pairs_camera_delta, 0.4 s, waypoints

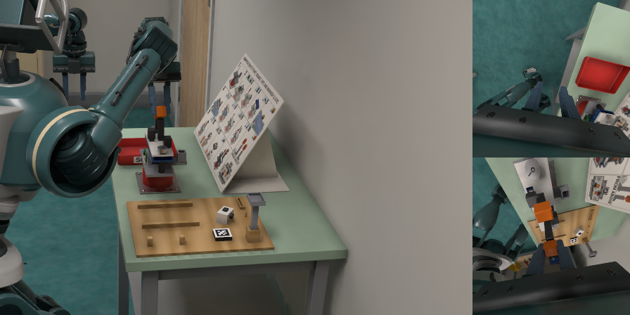R -193 -121 1955, 7 100 0, 97 -7 22, 23. L -445 -170 2097, -7 91 40, 97 -2 22, 32. Base. Camera 930, 7 -91 -41

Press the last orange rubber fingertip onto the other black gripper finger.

R: position x=+0 y=-2 z=-1 rotation rx=+14.9 ry=-1.7 rz=+3.8 grip=-23 | L: position x=+0 y=+0 z=+0 | base forward=+0 left=+0 turn_left=+0.0
